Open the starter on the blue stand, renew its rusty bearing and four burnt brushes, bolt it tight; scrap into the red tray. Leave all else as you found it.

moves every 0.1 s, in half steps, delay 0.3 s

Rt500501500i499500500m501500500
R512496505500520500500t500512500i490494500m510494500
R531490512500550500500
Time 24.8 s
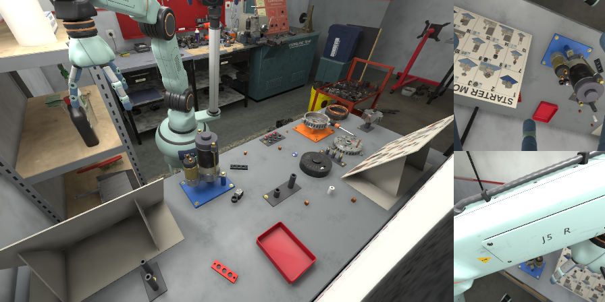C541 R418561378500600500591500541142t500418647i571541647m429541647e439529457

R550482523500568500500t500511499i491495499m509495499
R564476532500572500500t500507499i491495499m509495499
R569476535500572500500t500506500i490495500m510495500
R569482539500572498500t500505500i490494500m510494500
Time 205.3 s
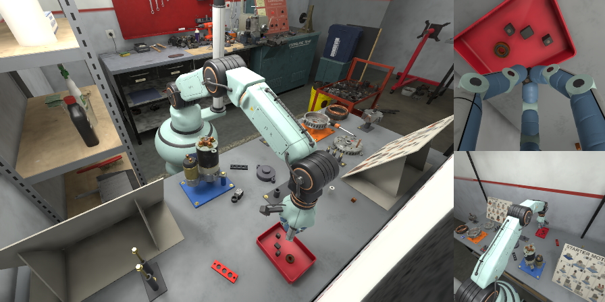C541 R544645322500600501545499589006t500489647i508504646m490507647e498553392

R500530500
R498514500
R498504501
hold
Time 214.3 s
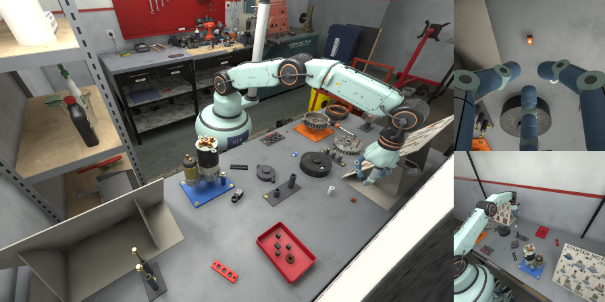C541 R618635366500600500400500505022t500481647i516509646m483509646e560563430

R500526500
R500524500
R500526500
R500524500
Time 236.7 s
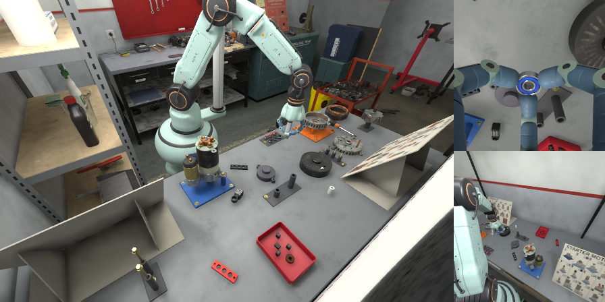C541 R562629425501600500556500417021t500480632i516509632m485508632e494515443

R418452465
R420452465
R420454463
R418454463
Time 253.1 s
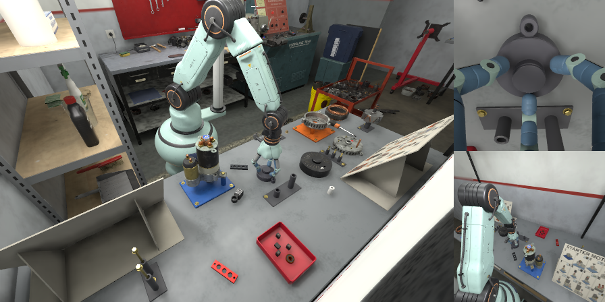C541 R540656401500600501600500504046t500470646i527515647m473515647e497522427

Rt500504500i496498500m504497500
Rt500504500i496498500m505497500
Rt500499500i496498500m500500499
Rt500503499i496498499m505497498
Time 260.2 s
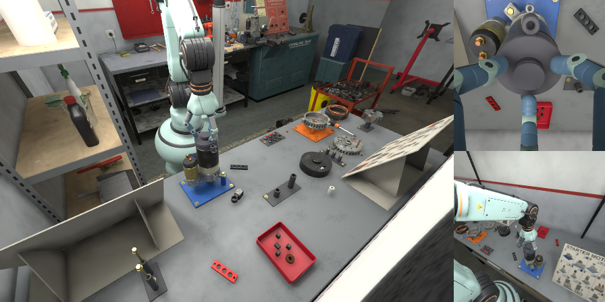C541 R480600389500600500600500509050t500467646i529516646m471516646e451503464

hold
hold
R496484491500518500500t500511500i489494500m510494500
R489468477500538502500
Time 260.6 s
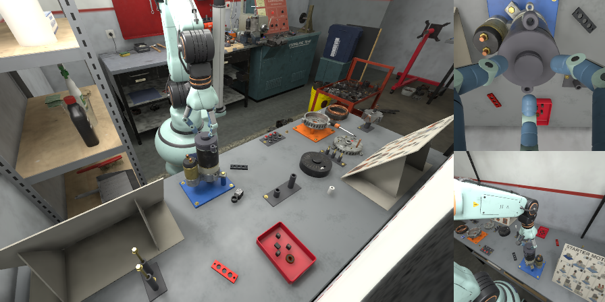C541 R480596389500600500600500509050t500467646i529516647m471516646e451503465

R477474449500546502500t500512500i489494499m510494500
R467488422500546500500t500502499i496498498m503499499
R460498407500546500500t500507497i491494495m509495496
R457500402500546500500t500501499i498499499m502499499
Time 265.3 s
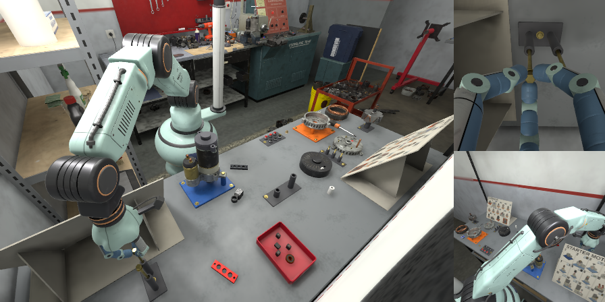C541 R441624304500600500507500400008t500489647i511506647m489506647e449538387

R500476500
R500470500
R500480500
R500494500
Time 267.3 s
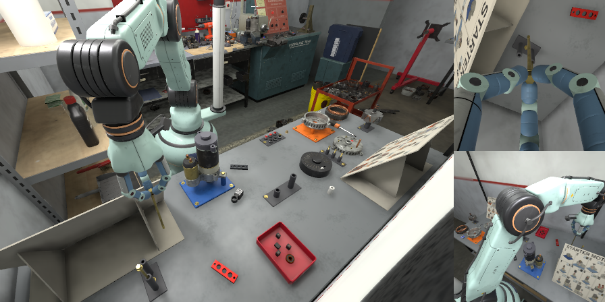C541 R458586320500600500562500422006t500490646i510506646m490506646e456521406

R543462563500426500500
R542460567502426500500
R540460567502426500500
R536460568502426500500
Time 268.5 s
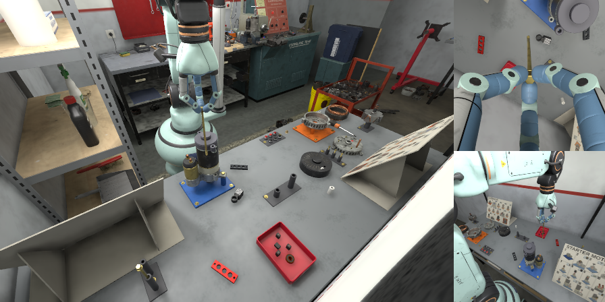C541 R483561366500600499568501573006t500490646i510506646m490506646e458504447

R506516526500426498500
R503518507502430499500
R500512498502458500500
R500504498500486500500
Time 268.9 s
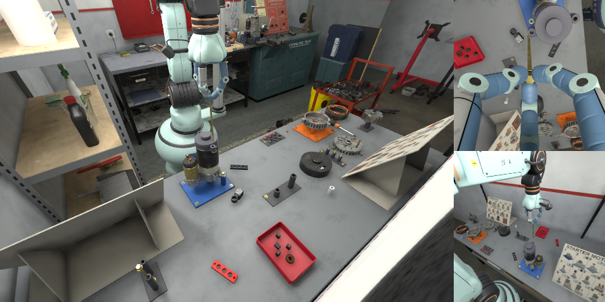C541 R487561379500600499519501598006t500490646i510506646m490506646e453503459

hold
hold
R496506499501500502500
R493512496i490494494m509495495
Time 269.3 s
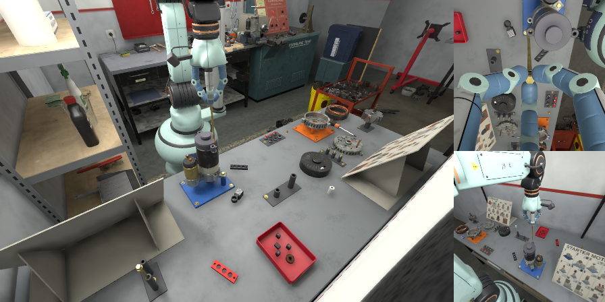C541 R487563379500600500492500600006t500490646i510506646m490506646e453503459

R495512497
R498510500
R500512502
R500516500
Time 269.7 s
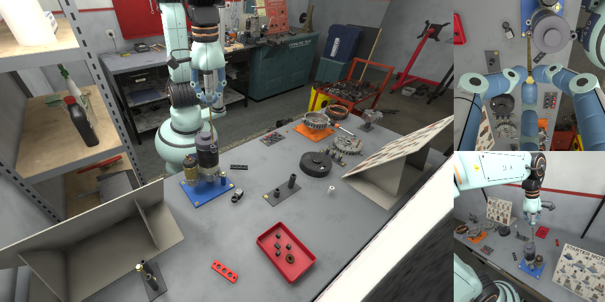C541 R486565379499600501492499600006t500490646i510506646m490506646e453503459

hold
hold
hold
R500510500
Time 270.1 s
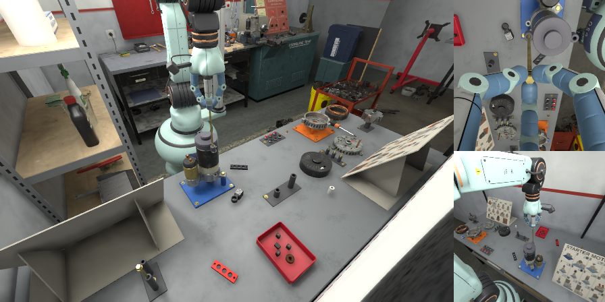C541 R486568379499600501492499600006t500490646i510506646m490506646e453503459

R502518500502500500500
R502522500
R500522500
R500514500
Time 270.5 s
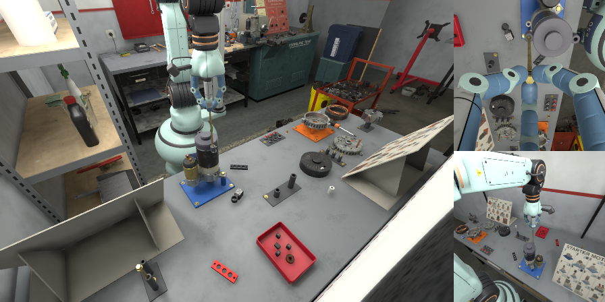C541 R486569379499600501492499600006t500490646i510506646m490506646e453503459

hold
R500508500
hold
hold
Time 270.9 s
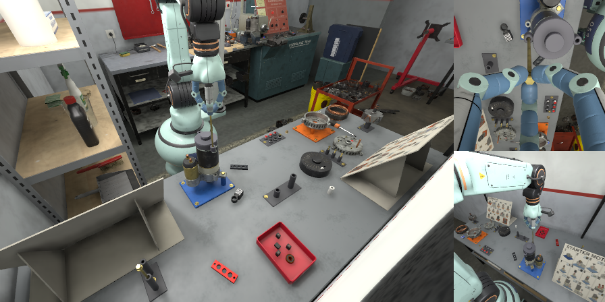C541 R486572379499600501492499600006t500490646i509506645m490506645e454503458

R498498500
R498490500
R502492500
R504496499
R502502499
R500506500
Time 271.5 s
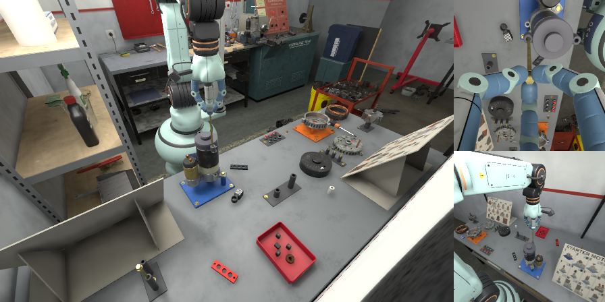C541 R486571379499600501492498600006t500490646i510506645m490506646e454503458

R500510500
R500512500
hold
R500508500
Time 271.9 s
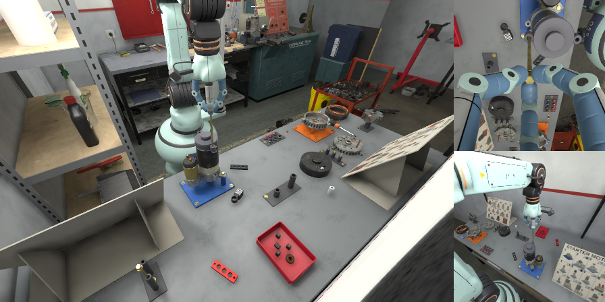C541 R486571379499600501492499600006t500490646i510506645m490506646e454503458

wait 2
R498498500
R496490501
R497492503
R499496504
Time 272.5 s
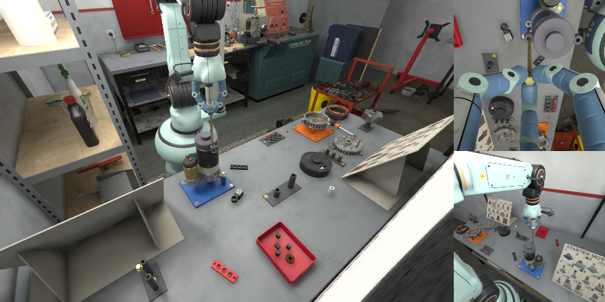C541 R486572379499600501492499600006t500490645i509506645m490506645e454503458

R501502504
R500506502
R500510500
R500512500
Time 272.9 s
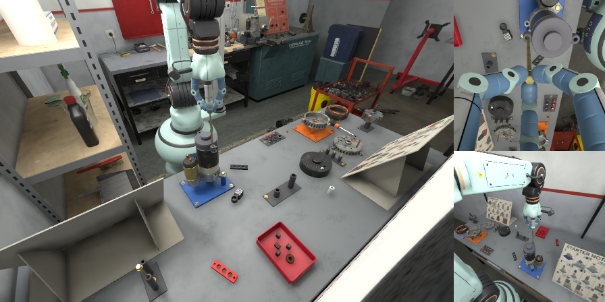C541 R486571379499600501492499600006t500490646i510506645m490506646e453503459

R500510500
hold
hold
R499498496
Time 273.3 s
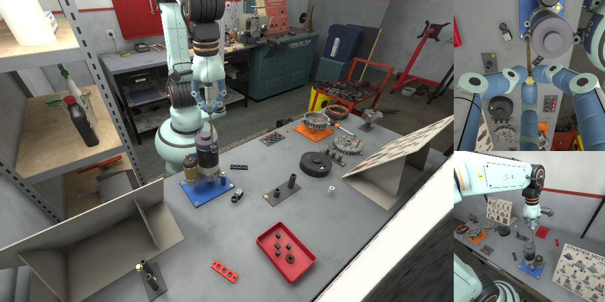C541 R486572380499600501492499600006t500490645i510506645m490506645e453503459

R499490494
R499492494
R499496496
R499502498
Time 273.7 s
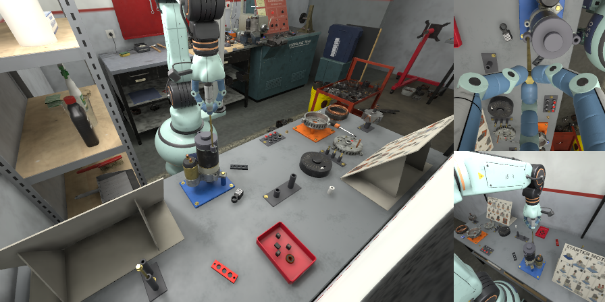C541 R486571379499600501492499600006t500490646i510506645m490506646e453503459

R500508498
R500512500
R500512500
hold
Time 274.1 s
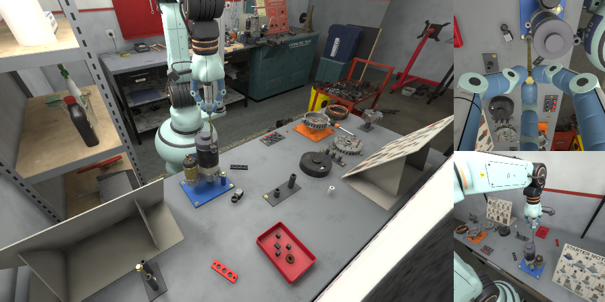C541 R486571378499600501492499600006t500490646i510506645m490506646e454503458

hold
hold
R501498502
R501490504
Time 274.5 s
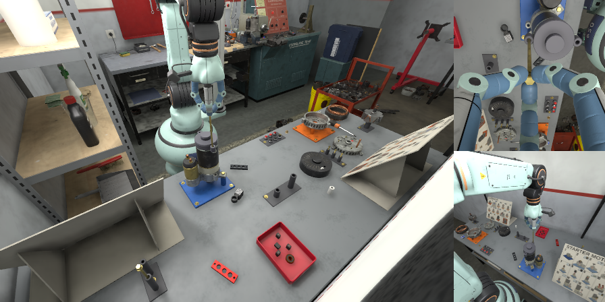C541 R486572378499600501492499600006t500490646i509506645m490505645e454503458

R499492504
R495496503
R496502501
R498506500
R500510500
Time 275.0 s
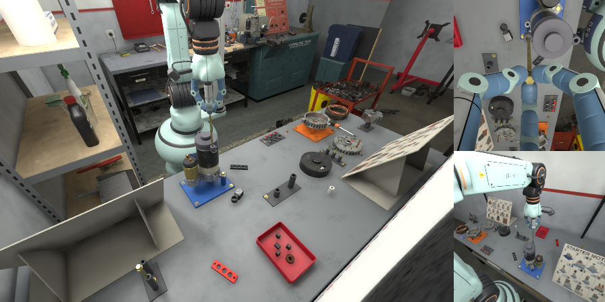C541 R486571379499600501492499600006t500490646i510506645m490506646e454503458

R500512500
R500510500
hold
hold
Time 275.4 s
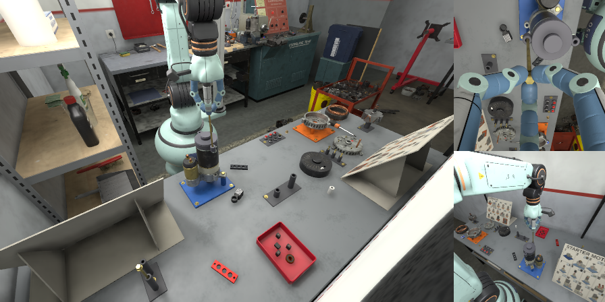C541 R485572379499600501492499600006t500490646i510506645m490506646e453503459

R500502500
R502496500
R504492499
R504490499
R506494499
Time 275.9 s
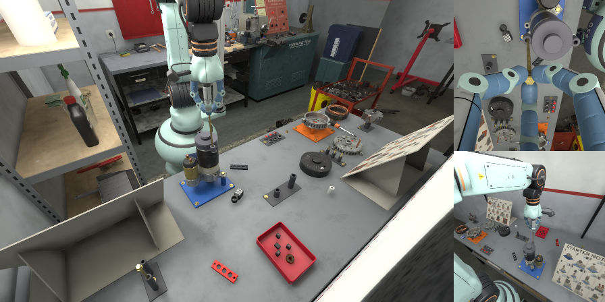C541 R485572379499600501492499600006t500490646i510506645m490506645e453503459

R510498500
hold
hold
hold
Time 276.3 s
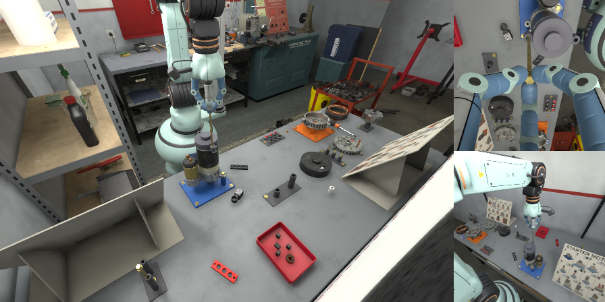C541 R486570379499600501492499600006t500490646i510506645m490506646e454503458

R496502501499500498500t500513493i483491489m516491490
R492504500499500494500t500520488i475486481m524486482
Rt500521487i474486480m525485481
R498502500m525485481
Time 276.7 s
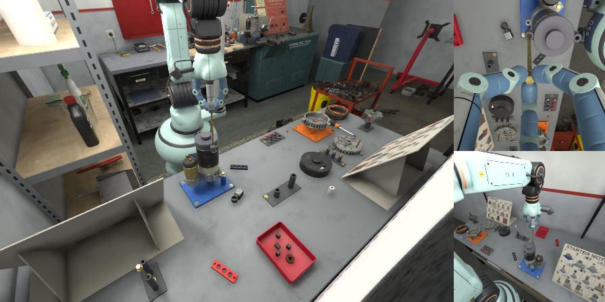C541 R487570379499600501492499600006t500490646i510506645m490506646e454503458

hold
Ri475485480
hold
hold
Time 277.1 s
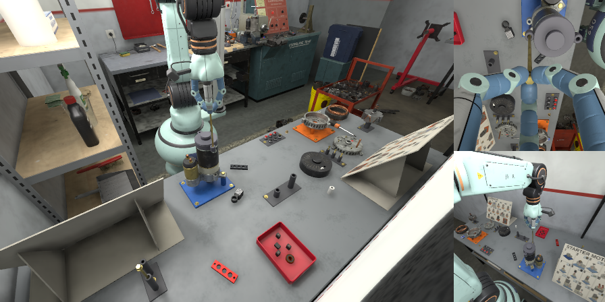C541 R486571379502600501492499600004t500491645i508506645m490505645e453503459

R498500500501500496500
R498500500501500494500
R498502500
R500506500m526486480
R502508500
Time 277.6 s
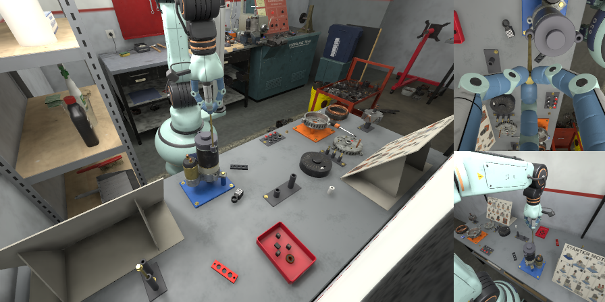C541 R486571379503600501492499600004t500491645i509506645m490505645e453503459

R502506500
R500504500
hold
hold
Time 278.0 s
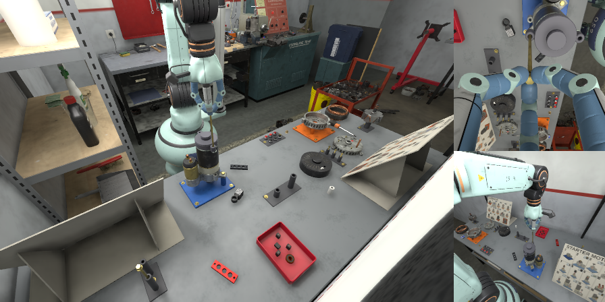C541 R486572379504600502492499600004t500491645i509506645m491505645e453503459

hold
R502506500499500504500t500517490i479487485m522488485
R506516499498500508500t500515491i482489487m519490487
R504532499t500513492i484490489m517491489
R502546500t500512493i485491490m516492490
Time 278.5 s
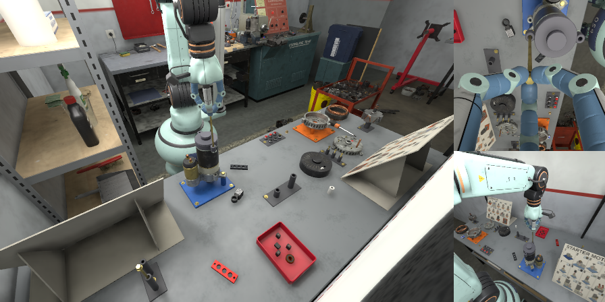C541 R486573379504600502492499600004t500491645i509506645m491505645e453503459

R500560502t500511494i486491491m515492491
R500568502i487492492m514493492
R500568500
R500560500t500510495m513493493
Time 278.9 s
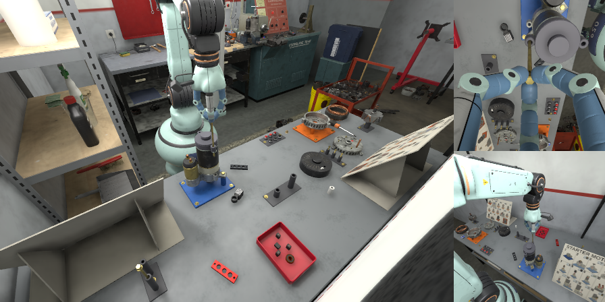C541 R487579379501600501492499600005t500490645i509506645m491505645e454503458

R500546500
R500534500i488493493
R500518500
Rm512494493
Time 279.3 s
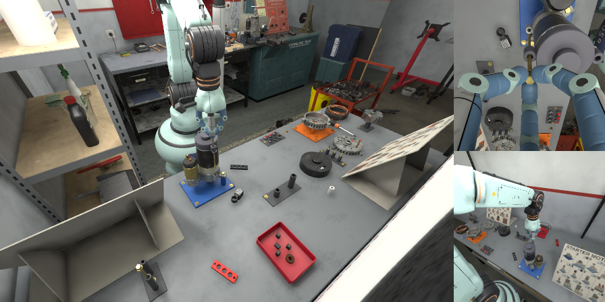C541 R487594379501600501492499600005t500490646i509506646m490506646e455503454

Rt500510495
hold
R500500500
R500506500502500500500
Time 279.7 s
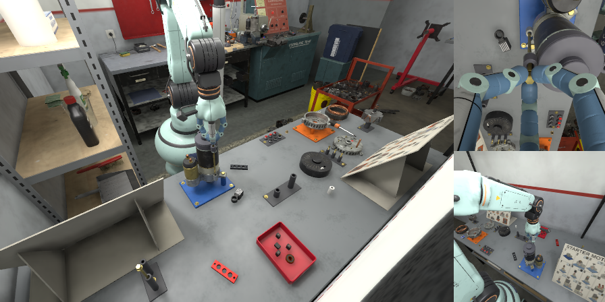C541 R487598379501600501492499600005t500490646i509506646m490506646e456503453

R498510500504500499500
hold
hold
hold
R500504500498500500500
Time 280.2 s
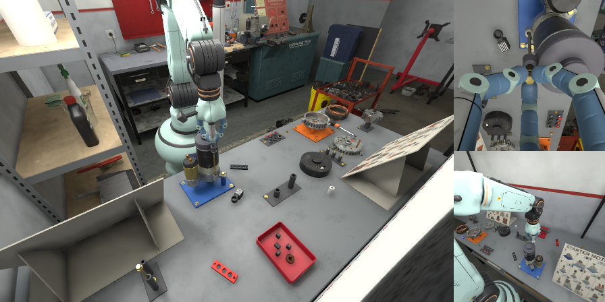C541 R486599379501600502492498600005t500490646i509506646m490506646e456503452

R500508500
R500510500
R500510500
R500506500
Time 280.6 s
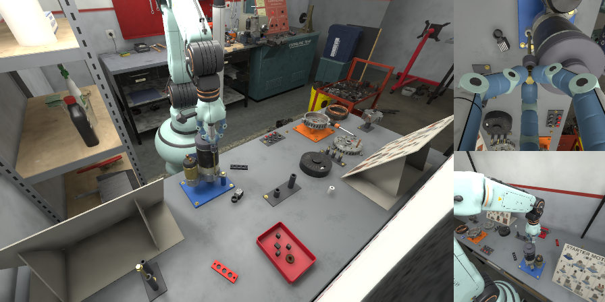C541 R486600379501600502492498600005t500490646i509506646m490506646e456503452

R500502500
Rt500509495i488494493m513492492
hold
Rt500507496i491496495m510494494
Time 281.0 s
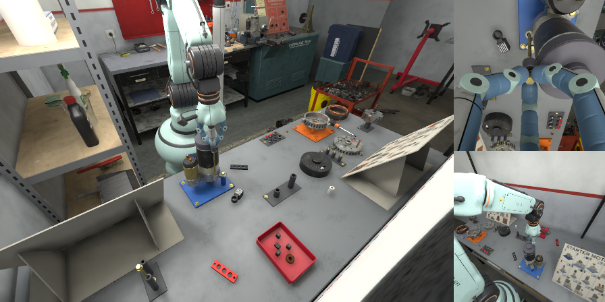C541 R486602379501600502492498600006t500490646i509505646m490506646e456503451

Rt500502499i497498498m504498498
Rt500499500i501500500m499501500
Rt500497500i503501500m497502500
Rt500496500i504502500m497502500
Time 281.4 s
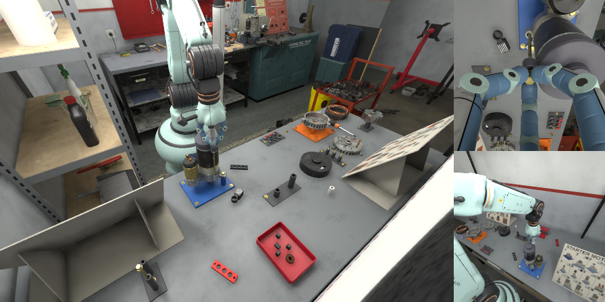C541 R486602379501600502492498600006t500490646i509505645m489506646e456503451

hold
hold
hold
hold
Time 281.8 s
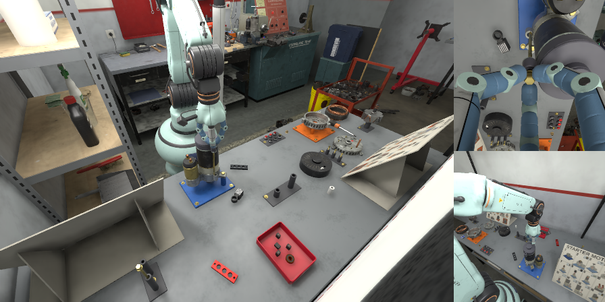C541 R486602379501600502492498600011t500487646i511506645m487508646e456503451

R501494502498500501500
R501486502495500503500
Rt500498500
R502496500i501501501m499500500
